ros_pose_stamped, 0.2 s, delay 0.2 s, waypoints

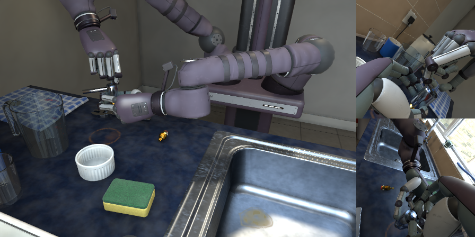R 632 -334 159, -1 1 -100, 50 87 0, 7, tips 16 24 121, 16 59 122, 7 35 78, -9 33 68, -22 32 61. L 635 -327 123, -49 -84 -23, -87 50 1, 24, tips 15 -21 139, 25 -60 140, 6 -61 140, -9 -37 58, -23 -35 52. Camera 1180 80 433, -81 -31 -50, -37 93 1
right_pose: {position: {x: 0.6317, y: -0.3336, z: 0.1585}, orientation: {x: -0.257, y: -0.966, z: -0.002, w: 0.007}}
right_gripper: {position: 0.0073}
right_thumb: {thumb_x: 0.0159, thumb_y: 0.0244, thumb_z: 0.1211}
right_index: {index_x: 0.0162, index_y: 0.0587, index_z: 0.1219}
right_middle: {middle_x: 0.0066, middle_y: 0.0347, middle_z: 0.0776}
right_ring: {ring_x: -0.0087, ring_y: 0.0328, ring_z: 0.0681}
right_little: {little_x: -0.0223, little_y: 0.0320, little_z: 0.0609}
left_pose: {position: {x: 0.6350, y: -0.3267, z: 0.1227}, orientation: {x: 0.394, y: -0.676, z: 0.309, w: 0.540}}
left_gripper: {position: 0.0240}
left_thumb: {thumb_x: 0.0154, thumb_y: -0.0215, thumb_z: 0.1394}
left_index: {index_x: 0.0247, index_y: -0.0601, index_z: 0.1400}
left_middle: {middle_x: 0.0057, middle_y: -0.0609, middle_z: 0.1400}
left_ring: {ring_x: -0.0089, ring_y: -0.0366, ring_z: 0.0579}
left_little: {little_x: -0.0234, little_y: -0.0354, little_z: 0.0518}

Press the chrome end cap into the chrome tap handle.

right_pose: {position: {x: 0.6233, y: -0.3466, z: 0.1593}, orientation: {x: -0.258, y: -0.966, z: -0.002, w: 0.007}}
right_gripper: {position: 0.0070}
right_thumb: {thumb_x: 0.0158, thumb_y: 0.0235, thumb_z: 0.1218}
right_index: {index_x: 0.0162, index_y: 0.0587, index_z: 0.1229}
right_middle: {middle_x: 0.0068, middle_y: 0.0349, middle_z: 0.0796}
right_ring: {ring_x: -0.0090, ring_y: 0.0322, ring_z: 0.0699}
right_little: {little_x: -0.0223, little_y: 0.0320, little_z: 0.0629}
left_pose: {position: {x: 0.6345, y: -0.3275, z: 0.1226}, orientation: {x: 0.398, y: -0.675, z: 0.305, w: 0.542}}
left_gripper: {position: 0.0091}
left_thumb: {thumb_x: 0.0192, thumb_y: -0.0510, thumb_z: 0.1303}
left_index: {index_x: 0.0216, index_y: -0.0435, index_z: 0.1328}
left_middle: {middle_x: 0.0058, middle_y: -0.0468, middle_z: 0.1346}
left_ring: {ring_x: -0.0089, ring_y: -0.0367, ring_z: 0.0579}
left_little: {little_x: -0.0232, little_y: -0.0349, little_z: 0.0522}
